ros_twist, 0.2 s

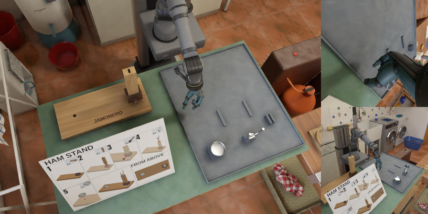R 549 -83 86, 40 -55 -73, 12 82 -56, 26, tips 13 13 104, 13 66 106, 6 37 62. Base. Camera 896 -355 1087, -36 14 -92, 34 94 1

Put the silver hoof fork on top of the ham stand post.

twist: {linear: {x: 0.133, y: 0.184, z: -0.005}, angular: {x: 0.51, y: -0.43, z: 0.26}}
gripper: {position: 0.026}
thumb: {thumb_x: 0.000, thumb_y: 0.000, thumb_z: 0.000}
index: {index_x: 0.000, index_y: 0.000, index_z: 0.000}
middle: {middle_x: 0.000, middle_y: 0.000, middle_z: 0.000}
cmd_vel: {linear: {x: 0.000, y: 0.000}, angular: {z: 0.00}}
